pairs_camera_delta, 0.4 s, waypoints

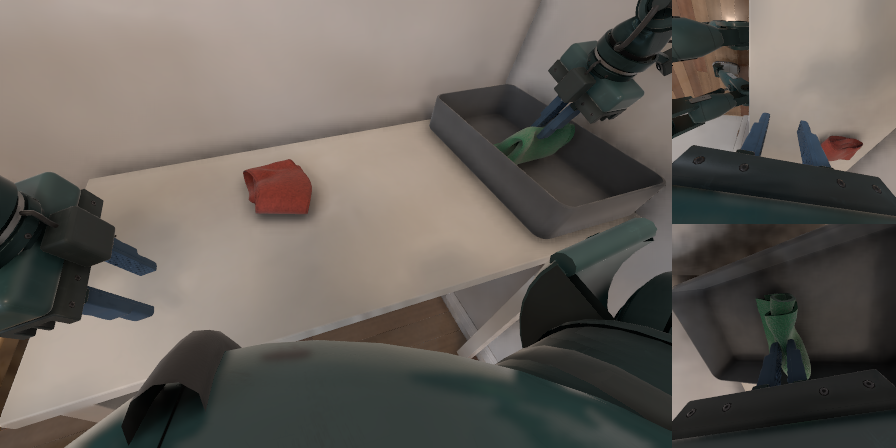R 366 -170 508, -10 40 91, 29 89 -36, 9. L -205 66 299, 19 47 86, -26 -82 51, 40. Base. Head -23 49. Camera 1171, 0 -65 -76

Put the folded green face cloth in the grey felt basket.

R: position x=+23 y=+78 z=-7 rotation rx=-0.7 ry=+0.2 rz=+0.1 grip=-4 | L: position x=+0 y=+0 z=+1 rotation rx=-0.2 ry=+0.1 rz=-0.1 | base forward=+0 left=+0 turn_left=+0.0 | head pan=+0.1 tilt=-0.1
